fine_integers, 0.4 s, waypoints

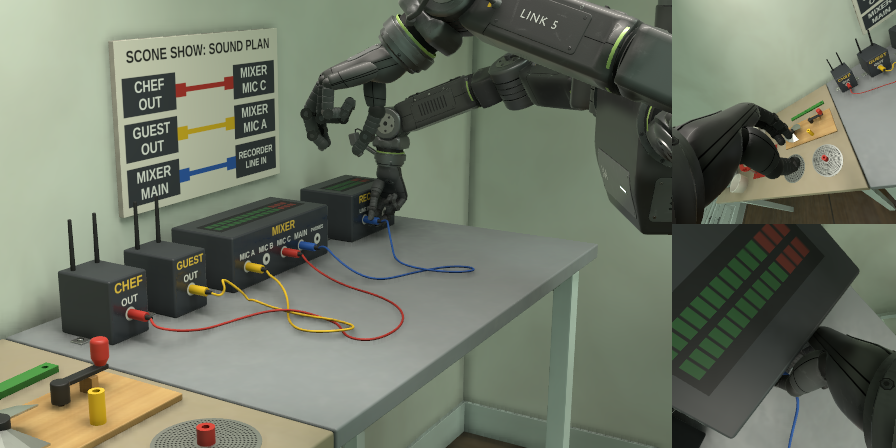R 471 -603 44, 37 56 -74, -38 -64 -67, 8, tips 11 29 104, 20 49 106, 5 50 105, -9 36 47, -18 35 43. L 498 319 356, 17 -3 -98, -97 17 -18, 25, tips 13 -20 104, 20 -58 105, 6 -58 105, -8 -34 55, -18 -32 50. Base. Camera 454 1382 533, 5 -97 -25, -100 -5 -1
47060,-60305,4375,-23396,6556,-2920,816,1067,2889,10424,1994,4940,10623,462,4989,10503,-864,3636,4729,-1809,3500,4313,49814,31947,35643,-19483,23093,-2071,2504,1286,-2013,10413,2026,-5785,10520,555,-5768,10491,-821,-3380,5523,-1795,-3239,4955,0,0,0

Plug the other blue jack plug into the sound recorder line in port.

47151,-60242,4425,-23408,6493,-3066,0,1821,6746,8081,1487,2444,9324,407,3177,9494,-890,3563,4701,-1837,3437,4332,49797,31987,35630,-19484,23095,-2069,2540,1299,-1987,10430,2027,-5768,10517,557,-5761,10494,-828,-3383,5444,-1752,-3248,4918,-2,2,-4
